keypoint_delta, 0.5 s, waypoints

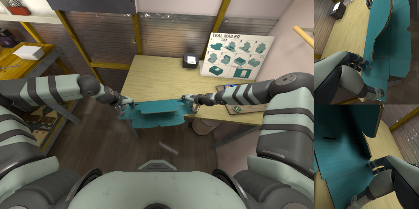R 204 654 408, -2 100 2, -56 -3 83, 81, tips 11 -14 102, 17 87 105, 3 97 104, -10 84 102. L -160 545 302, -12 98 -18, -57 -22 -80, 63, tips 12 -2 104, 17 -78 105, 3 -78 105, -10 -78 102. Base. Head 0 58. Camera 1525, 0 85 53, 100 0 0

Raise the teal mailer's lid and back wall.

R505516495497499502503500495t501512504i500497501m501490502r500500500 L502500501503500503498498495t500500500i500501500m500500500r500500500 B500500500
